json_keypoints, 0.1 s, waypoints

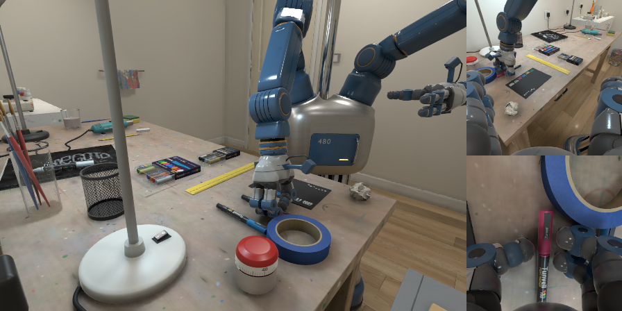R 620 -297 17, 28 9 -96, 70 -70 14, 19, tips 0 -21 107, 15 21 109, -15 21 109. L 449 58 232, -6 -99 -14, -100 5 7, 115, tips 0 72 116, 15 -71 117, -15 -71 117. Camera 1102 -404 304, -94 2 -33, 2 100 2
{"right": {"points": [587.0, -307.4, 131.9, 606.6, -283.2, 14.4, 634.1, -310.8, 19.9], "thumb": [0.0, -21.4, 107.3], "index": [15.2, 20.5, 109.2], "middle": [-15.2, 20.5, 109.2]}, "left": {"points": [457.0, 176.9, 248.7, 382.4, 62.0, 236.2, 516.5, 54.7, 227.2], "thumb": [0.0, 72.0, 115.6], "index": [15.2, -70.7, 117.3], "middle": [-15.2, -70.7, 117.3]}}

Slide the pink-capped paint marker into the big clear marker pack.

{"right": {"points": [586.7, -308.2, 129.4, 610.2, -287.7, 12.7, 630.2, -307.9, 16.7], "thumb": [0.0, -16.1, 107.4], "index": [15.2, 14.2, 109.2], "middle": [-15.2, 14.2, 109.2]}, "left": {"points": [456.8, 176.7, 249.0, 382.2, 61.8, 236.5, 516.3, 54.6, 227.5]}}
